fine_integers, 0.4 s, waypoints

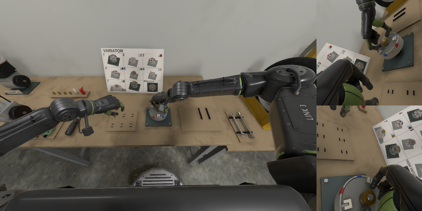R 465 -7 862, 0 0 -100, 66 75 0, 22, tips 15 22 107, 18 72 108, 6 45 63, -10 43 56, -22 41 51. L 416 197 909, 30 -8 -95, -54 80 -24, 8, tips 15 -31 124, 15 -63 125, 6 -44 74, -10 -40 66, -21 -39 60. Base. Head -1 51. Camera 98 0 1357, 62 -1 -78, -2 -100 0
46508,-749,86231,11037,29402,-32,2154,1535,2164,10663,1790,7177,10821,622,4460,6343,-986,4254,5623,-2200,4139,5114,41575,19704,90907,-8731,27260,-2509,764,1487,-3074,12429,1524,-6298,12494,632,-4378,7414,-1014,-3999,6597,-2142,-3932,5965,0,0,0,-158,8974

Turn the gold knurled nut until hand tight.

46545,-743,86252,11053,29397,-9,3229,1497,1433,10848,1595,7965,10909,622,4362,7345,-983,4067,6291,-2098,3878,5577,41603,19693,90904,-8729,27259,-2497,780,1502,-3080,12439,1544,-6429,12577,626,-4365,7409,-1021,-4017,6557,-2114,-3936,5971,22,12,-2,-154,8971
